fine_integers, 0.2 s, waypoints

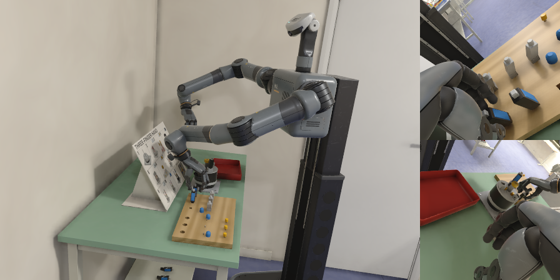R 428 -479 170, -1 0 -100, -18 98 0, 36, tips 17 20 123, 26 73 125, 6 73 124, -13 40 66. L 463 3 64, 0 1 -100, 96 -27 0, 31, tips 17 -23 124, 26 -71 125, 6 -70 125, -13 -41 67. Base. Camera 692 1313 679, -20 -94 -29, -98 18 8
42775,-47861,17022,2883,-31207,-32,3591,1692,2016,12308,2586,7253,12460,560,7262,12435,-1307,3979,6635,46286,291,6409,-25002,-18896,-37,3093,1675,-2318,12395,2567,-7073,12528,560,-7049,12480,-1313,-4052,6656,0,0,0

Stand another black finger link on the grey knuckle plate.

42767,-47844,17036,2882,-31207,-31,3578,1703,2024,12309,2576,7249,12461,560,7247,12432,-1329,3991,6603,46302,314,6431,-25017,-18906,-55,2923,1679,-2563,12395,2558,-6826,12527,560,-6902,12478,-1330,-4050,6667,5,0,-2
